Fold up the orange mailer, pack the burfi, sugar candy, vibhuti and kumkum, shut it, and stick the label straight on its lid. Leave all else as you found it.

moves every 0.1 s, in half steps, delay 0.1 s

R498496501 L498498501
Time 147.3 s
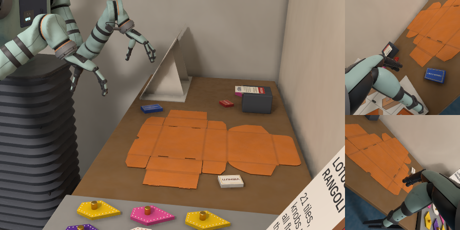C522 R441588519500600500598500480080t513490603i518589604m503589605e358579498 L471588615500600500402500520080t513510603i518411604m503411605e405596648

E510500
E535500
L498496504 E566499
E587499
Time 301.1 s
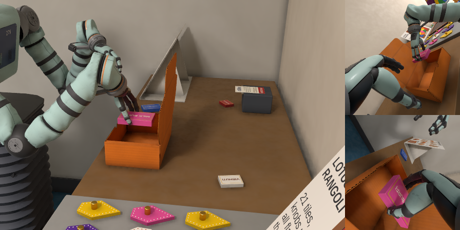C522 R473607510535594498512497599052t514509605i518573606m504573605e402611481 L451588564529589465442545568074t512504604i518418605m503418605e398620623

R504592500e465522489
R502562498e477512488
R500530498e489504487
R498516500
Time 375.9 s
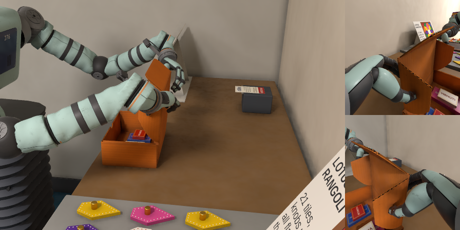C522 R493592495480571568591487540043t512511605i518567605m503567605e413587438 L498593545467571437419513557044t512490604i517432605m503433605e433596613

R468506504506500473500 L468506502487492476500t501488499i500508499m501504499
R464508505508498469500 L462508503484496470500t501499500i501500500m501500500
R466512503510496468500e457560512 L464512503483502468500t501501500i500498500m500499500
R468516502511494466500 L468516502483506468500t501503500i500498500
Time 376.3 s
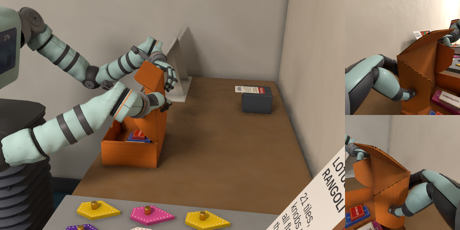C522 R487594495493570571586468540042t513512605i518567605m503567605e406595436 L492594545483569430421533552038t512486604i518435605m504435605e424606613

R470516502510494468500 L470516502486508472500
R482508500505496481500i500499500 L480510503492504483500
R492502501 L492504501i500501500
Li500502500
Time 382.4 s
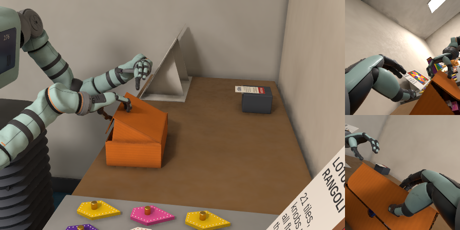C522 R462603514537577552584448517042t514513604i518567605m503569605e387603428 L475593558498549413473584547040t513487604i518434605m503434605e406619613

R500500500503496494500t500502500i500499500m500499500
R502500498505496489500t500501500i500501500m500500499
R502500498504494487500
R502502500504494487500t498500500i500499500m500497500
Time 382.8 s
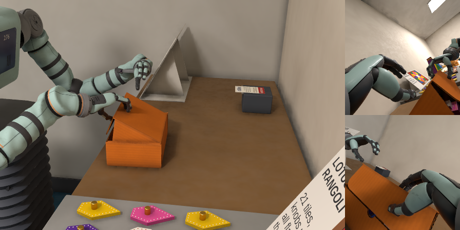C522 R463603514539574554581444518041t515513605i518567605m503568605e385604428 L475593558498549413473584547040t513487604i518434605m503434605e406619613

R502502500504494487500t497502499i500499500m500499500
R504500499504494487500t498508499i500496500m500498500
R502500498503496492500i500496500
hold
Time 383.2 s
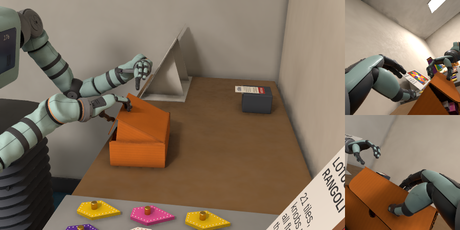C522 R463604514543569559575437520041t514514604i518567605m503568605e383605427 L475593558498549413473584547040t513487604i518434605m503434605e406619613

Rt498506499i500495500
R500498500t498506499m500497500
Rt498505499 L504496497504500499500t500497500i500503500m500503500
Rt498503500i500497500m500498500 L525494478516500498500t500495500m500501500
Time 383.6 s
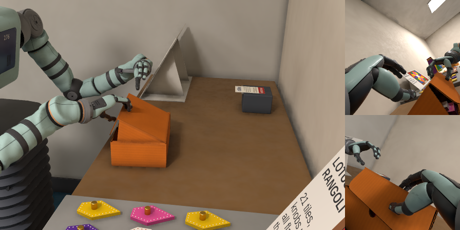C522 R464604514543568559574436520037t515517604i518566606m503568605e382605427 L475593558498549413473584547040t513487604i518434605m503434605e406619613

Rt498502500i500498500m500499500 L551490459530502498500t501484497i500510498m500505499
Rt498501500 L562490451538502497500t500496500i500504500m500504500
Rt498500500i500499500 L561492447538502497500t500497500i500504500m500504500
L557496444538502497500t500500501i500503501m500504501
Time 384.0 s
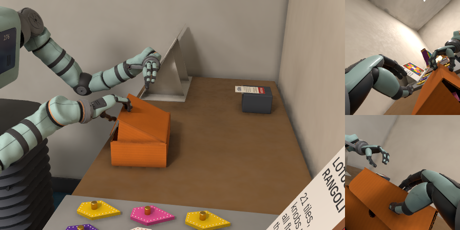C522 R464604514543568559574436520036t515517605i518565606m503567605e382605427 L485593551497564423475574563024t513477603i517442605m503439605e418612613

Rm501500500 L553502442540500495500i500504500m500506500e565444461
Rt498500500 L548510441540500495500t500497500i500505500
L544518435538500497500t500497500i500505500m500505500
Rt498499500 L539526434538500497500t500497500i500505500m500505500
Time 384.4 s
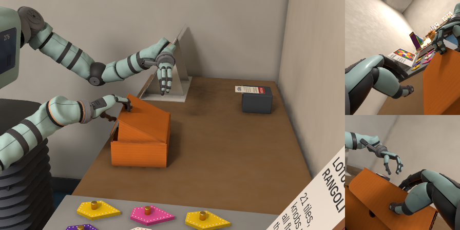C522 R464604514543568559574436520037t515517605i518566606m504567605e382605427 L497595539497583445478554582019t513477604i517445605m503445605e432599605

L535532435538500495500t500497500i500505500m500505500
Rm499500500 L528542438534500495500t500496500i500505500m500505500
L520556443526500496500i500505500m500505500
L504578457516500496500t500496500i500506500m500505500
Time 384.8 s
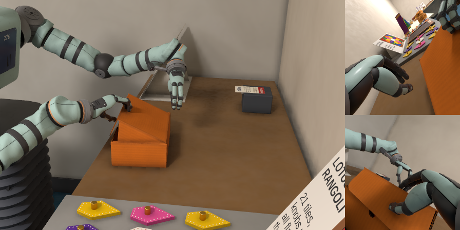C522 R464604514543568559574436520037t515516605i518566606m504567605e382605427 L505604526498595469480530593009t513473604i517451606m503450605e440588592

Ri500500499 L490588471506500497500t500496500i500506500m500505500
L486562488t500496500m500505500
L488526498t499496500
Rt498498500 L488512502t499496500
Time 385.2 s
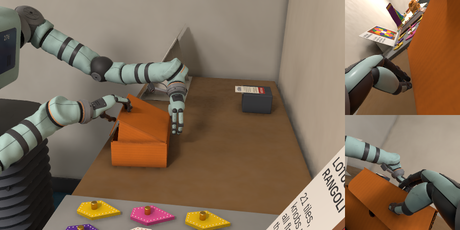C522 R464604514543568559574436520038t515516605i518566605m503567605e382605427 L505620519499597475481524595000t513468604i518457606m503456605e439590585

L488510502t500495500
R505498503496506503500 L492506501t501490497i500506498m500503499
R509498505491514507500t498498500 Lt502481492i499512495m501506497
R509498505489516508500t498498500i500501501 Lt503479490i498514493m501507496
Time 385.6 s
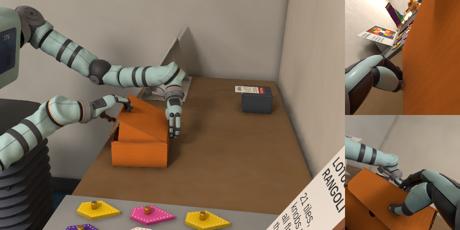C522 R464604514544569558575437519040t515514605i518566605m503567605e383606428 L503623519500597475481524595000t512466605i518459605m503459605e437593586

R511498505489516508500 Lt504475486i498517491m501508495
R511498505489516508500 Lt506470482i498521488m500510494
R509498505491516505500t498500500 Lt506469480i497522487m500511493
R505496503494510503500t498501500 Lt505477487i498517491m500509495
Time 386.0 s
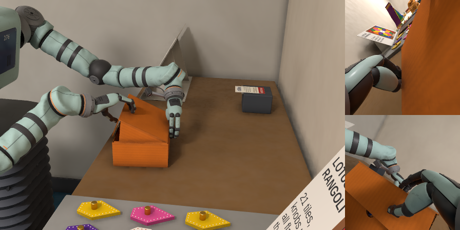C522 R466604514545576546581443515043t514510605i518567606m503567605e387608433 L503623519499597475481524595000t511461603i518461604m504460605e437593586

Rt497502500 Lt504484492i498511494m500506496
R500498502 Lt504487494i499509496m500505497
Rt498504499 Lt504488494
Lt504483491i498513493m500507496
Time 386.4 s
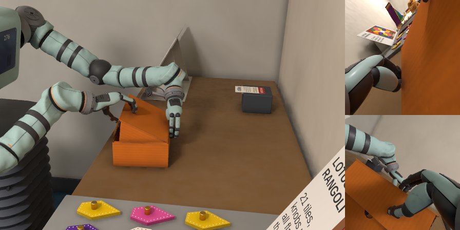C522 R467604514546578542583445513045t513509605i518567606m503567605e388609436 L503623519499597475481524595000t511461603i518460605m504459605e437593586

Rt498504499 Lt505483492i501513493m500506496
Rt498504500 Lt506480490i500515493m500508496
R500498500500500498500t500505500i500498499m500499500 Lt506476486i498517491m500510494
R502498500501498494500t500508500i500495499m500497500 Lt507473483i498519488m501511493
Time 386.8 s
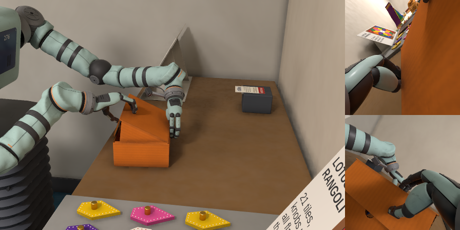C522 R467604514546578542583445513044t513510604i518567606m503567605e388609436 L503623519499597475481524595000t510460602i517461604m503459605e437593586

R504498499503496492500 Lt507472481i498520487m502512492
R504498501503494492500
R504496501503494492500 Lt508470479i498519487m501513492
R504498499503496492500
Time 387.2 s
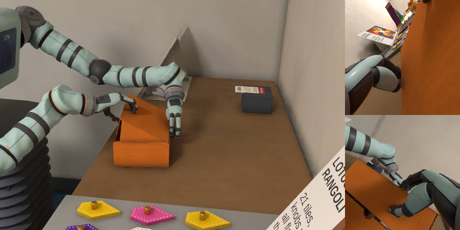C522 R468604514548576544580441514039t513512604i518563605m503565605e387609435 L503623519499597475481524595000t510459602i517464603m503459604e437593586

R502498500501498494500
R502498502501498496500
hold
hold
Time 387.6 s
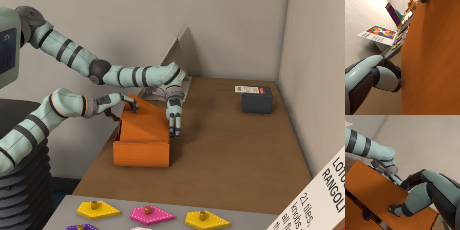C522 R469604514550573546577438515037t514513605i518562605m503564605e386609434 L503623519499597475481524595000t510459602i517464603m503459604e437593586

hold
R496504503501498494500
R494512501503496490500
R494516501505496489500
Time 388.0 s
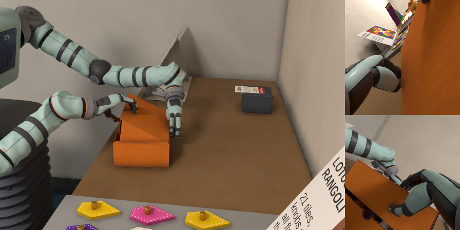C522 R468605514551571548575436515037t514514604i518563605m503564605e385610434 L503623519499597475481524595000t510459602i517464603m503459604e437593586

R494516501505496489500
R494516501504496487500
R494516501505496489500
Ri500498500
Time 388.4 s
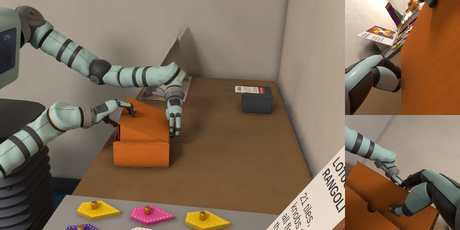C522 R467608514556565551569429515037t513514604i518563605m503565605e379613435 L503623519499597475481524595000t510459602i517464603m503459604e437593586

R500502502502498498500
R500500502
hold
R500498502498500500500
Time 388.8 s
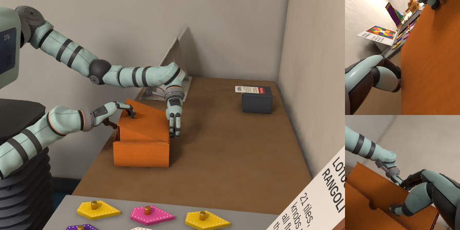C522 R467609514556564552568428515037t513514604i518563605m503565605e377614435 L503623519499597475481524595000t510459602i517464603m503459604e437593586

R498498502495504511500
R497496505491506523500t499503500
R495496505488506528500t500501500i500499500
R494496503488506530500t500501500i500501500m500500499
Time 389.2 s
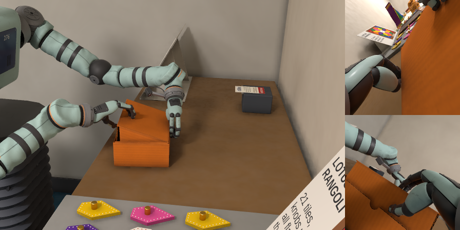C522 R467609514550572548576437516039t513513605i518563605m503566605e381612434 L503623519499597475481524595000t510459602i517465603m503459604e437593586

R494498503488504532500t500499500m500500499
R492498503488502532500t500499500m500499500
R492500503490502532500
R493504505490500532500m500498500
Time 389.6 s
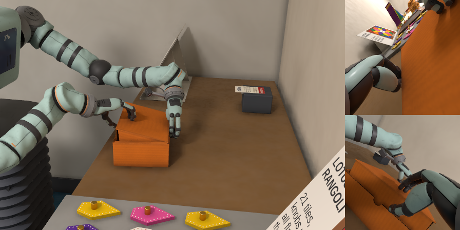C522 R465610514532586540589458518040t513513605i518564605m503568605e390607434 L503623519499597475481524595000t510459602i517465603m503459604e437593586

R493508505490498532500m500497500 Lt506476485i498515491m501511494
R495510505490496532500i500501500 Lt505482491i499510495m501508496
R495516505490494532500m500497500 Lt504489495i499506497m501506497
R492520503492494529500m500497500
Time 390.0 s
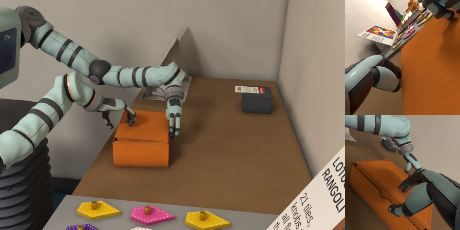C522 R463612515510594533596482521040t513513605i518564605m503568605e398601435 L503623519499597475481524595000t511459602i517463604m505458605e437593586

R494512501496496517500m500497500 Lt503492497i499505498m499505498
R498504500499498506500 Lt503489495i498506497m499506497
Lt503486493i497509495m500507496
hold
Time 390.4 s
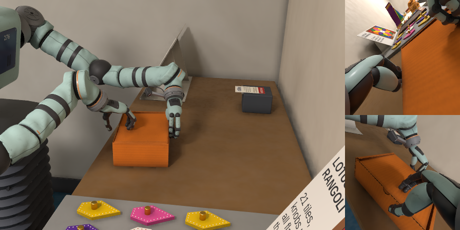C522 R463614515500595531597492524040t513513605i518565605m504567605e402598435 L503623519500597475481524595000t511459602i519463604m503459605e437593586

Rm499498501 Lt504483491i497510494m501508495
Lt506473482i497517489m501512492
R498486500498498500500i500499500m499497501 L507476509t507471479i497520487m501513492
R500456500496492501500 L525440521
R507438493492486499500i499500500m500499500 L529414532
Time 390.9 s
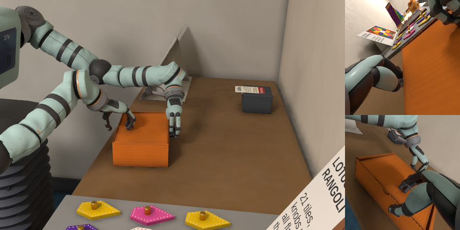C522 R462614515499595530597493525039t513513605i518565605m503565606e403597435 L504621520499597475481524595000t511457601i517465603m503459605e438592587

R516446484487478496500i500501500m500501500 L517402538500496500500t507474482i498517489
R523458475487472496500i500501500m501501500 L505414548499488496500
R528468470487472496500t499500500 L492444558497476494500
R532476467485472496500t499501500 L483468567495466493500t506478485i498515490m502511493
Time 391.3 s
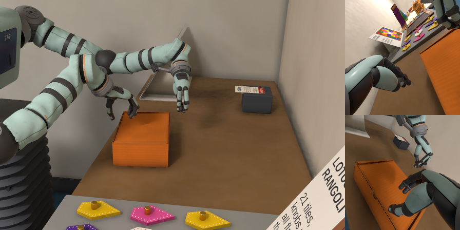C522 R466603511497597522591493540039t513513605i518565605m503565606e409587432 L509603528502597475477525594000t511455600i517466602m502459604e442585592

R532478465485472494500 L478482572495464491500t504491495i499505497m501505497
R532478465487472494500 L476488572495464491500t502508503i501491502m501497500
R532480465487472496500 L476488572495462493500t501514504i501487503m500493500e455544557
R531482463485472494500i500499501m500499500 L478488572495462493500t501515504i500488502m501494500
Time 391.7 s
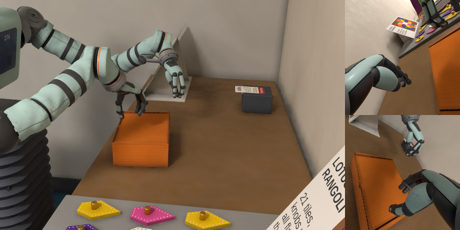C522 R473599503497599511580495560038t513514605i518565605m504565606e411580431 L505598543516595474455530584000t512456600i518464603m502458605e434595609

R531480463485472494500 L477490570495464491500i500490502m501495500
R524484472489478495500i500499500 L478490572495464491500t501515505i500490503m500494501
R511492488 L478490572495464493500m500496501
R500496498 L477490570497464492500t502509502i500494501m500497500e455528526
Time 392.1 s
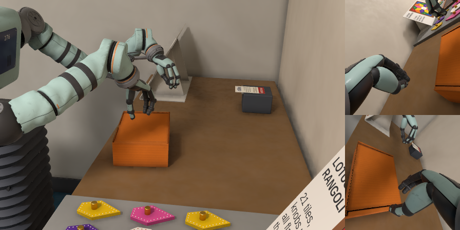C522 R480595495500600501566499575037t513514605i518564606m504564606e414575432 L501596559529593476436537567000t511465603i518454604m503451605e424603620

L477488570497462490500t501504500m500498500e456530518
L477488570497462490500t501504500i500497500m500497500e456528516
L480490571497462492500t500502500m500498500e457524512
L480490571497462492500t500503500i500497500m500498500
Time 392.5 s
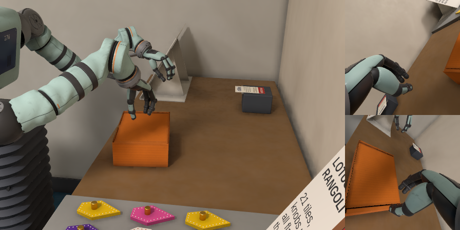C522 R480595495500600501566499575037t513514605i518564605m504564606e414575432 L497593575541590483423544545012t513473604i518448605m503448605e414609626

L477490570497462490500
L477490570497462490500t500503500i500497500m500497500
L479490569495462491500
L479490569495462493500t500503500i500497500m500497500
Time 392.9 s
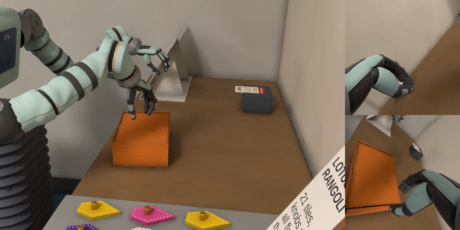C522 R481595495500600501566499575037t513514605i518564605m504564606e414575432 L492591590550586493416551521018t513476604i518445605m503445605e404614628

L480490571497462492500t500502500
L480490571497462490500t500503500i500497500m500498500
L479490569497462490500t500502500
L485492553499470494500
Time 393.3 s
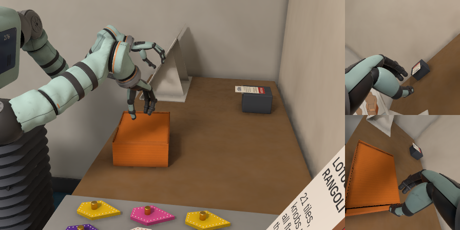C522 R481595495500600501566499575037t513514605i518564605m504564606e414575432 L489589606557582505418557495024t513479604i518442605m503442605e398618627

L493496525500484498500
hold
L498498500
hold
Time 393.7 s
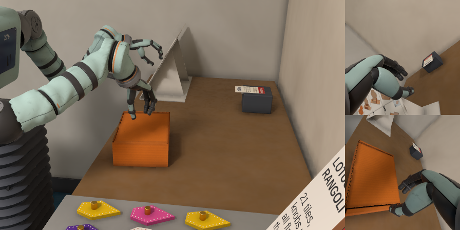C522 R481595495500600501566499575037t513514605i518564605m504564606e414575432 L487588614558581512421559483026t512480604i518441605m503442605e396619625

B503498499
B512493495
B525486490
B537480485
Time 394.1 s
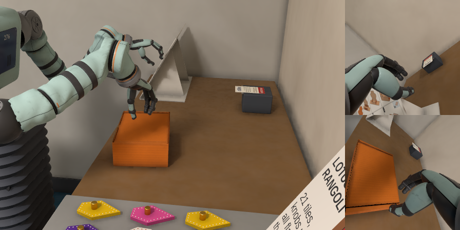C522 R481594494501600500566499575037t513514605i518564605m504564606e415575430 L488588612558581511421559483026t512480604i518441605m503442605e398619623

B545475481
R505502493 B549472480
B549472480
B546474481
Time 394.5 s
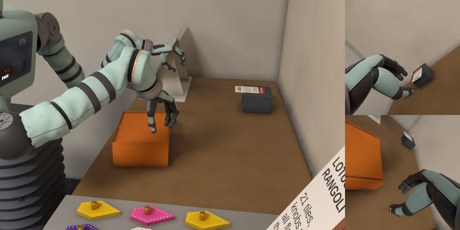C522 R497596472500600501570500571037t513514605i518564605m504564606e426575413 L511589590558581508420558488026t512480604i518441605m503442605e420619606

B539479484
B528484488
B516491493
hold
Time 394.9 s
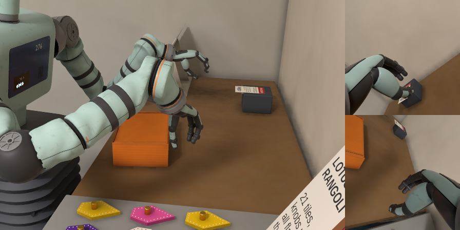C522 R509596452500600501574499568037t513514605i518564605m504564606e435575397 L528588569558581506419558492026t512480604i518441605m503442605e438619591

hold
hold
hold
hold
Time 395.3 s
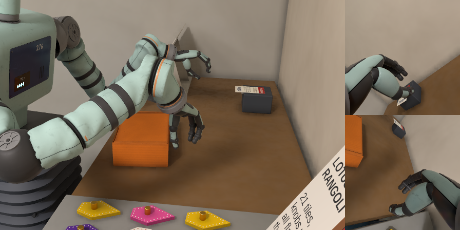C522 R509594452501600501574499567037t513514605i518564605m504564606e436575396 L528588569559581505420559492026t512480604i518441605m503442605e440619590

hold
hold
hold
hold
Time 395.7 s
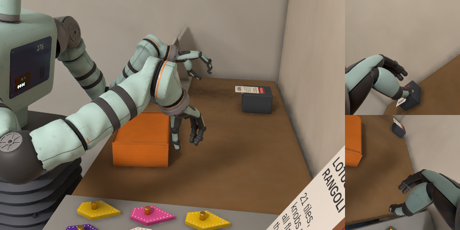C522 R510595451500600501574499567037t513514605i518564605m504564606e436575396 L529588568558581505419559492026t512480604i518441605m503442605e440619590

hold
L522516529500498498500
L546534558501496496500
L553540571501494496500
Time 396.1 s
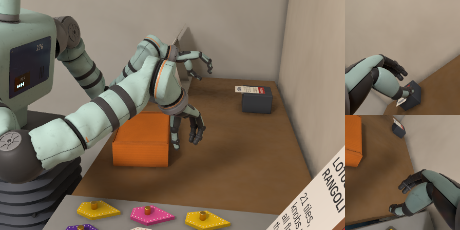C522 R510595451500600501574499567037t513514605i518564605m504564606e436575396 L531590571559581506420559491026t512480604i518441605m503442605e439619591

L552538573501494496500
L550538574501494496500
L550536574501494496500
L545532577501494496500
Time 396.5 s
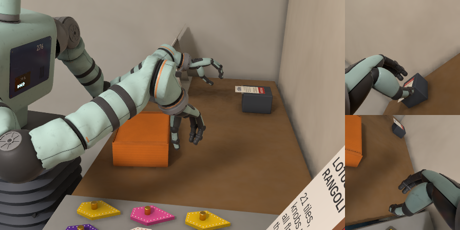C522 R510595452500600501574499567037t513514605i518564605m504564606e436575396 L543599587560579508422561488026t512480604i518441605m503442605e437616598

L540528583501494496500
L533524589501494496500
L524518585503494495500
L511508553
